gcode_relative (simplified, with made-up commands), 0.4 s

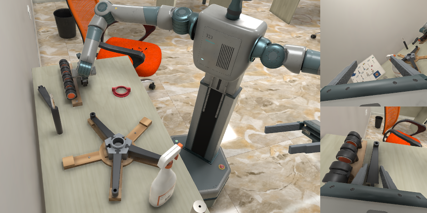R 354 -709 31, -42 -57 -70, -81 59 0, 46. L 563 404 466, 68 -73 -7, -69 -60 -41, 128. Base. Camera 1264 358 1092, -64 -35 -68, -56 82 9

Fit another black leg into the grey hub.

T1 G91 G1 X0.0 Y-0.1 Z-4.5
